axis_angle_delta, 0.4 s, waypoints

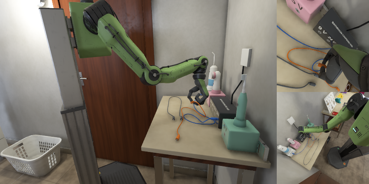R 483 -285 77, -60 23 -77, 51 -62 -59, 1, tips 17 34 107, 18 56 109, 6 44 66, -10 42 58. Base. Camera -54 -830 373, 37 89 -27, 91 -40 -9

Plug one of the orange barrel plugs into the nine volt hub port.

position: 2.6 1.4 -0.4; rotation: -0.10 -0.48 -0.87 38.6; gripper: 0.0; thumb: 0.0 0.4 -0.1; index: 0.0 -0.5 -0.2; middle: 0.0 0.0 0.0; ring: 0.0 0.0 -0.1
base: 0.0 0.0 0.0
